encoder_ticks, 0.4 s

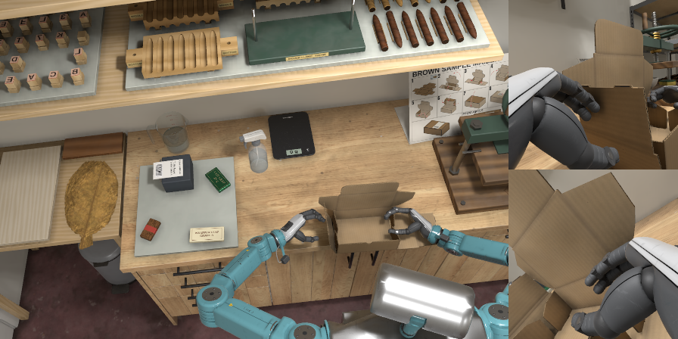R joints 62 51 -101 88 53 35 94, 490 -114 81, -3 99 -10, 100 4 9, 37, tips 13 21 124, 21 73 125, 4 73 125. L joints 65 58 -91 94 14 26 89, 487 137 106, 1 -81 -59, -75 38 -54, 50, tips 15 -15 124, 21 -81 126, 4 -79 125. Torso joints 377. Base. Camera -240 290 1676, 54 2 -84, -8 -99 -8
2755,2623,894,3047,2649,2444,3117,37,13,21,124,21,73,125,4,73,125,2787,2707,1018,3116,2207,2347,3063,50,15,-15,124,21,-81,126,4,-79,125,377,0,0,2048

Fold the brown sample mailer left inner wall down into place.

2765,2623,876,3043,2648,2431,3158,40,8,18,124,21,73,125,2,74,125,2792,2644,1034,3068,2129,2401,2959,55,15,-13,124,22,-82,126,4,-81,125,377,0,0,2048
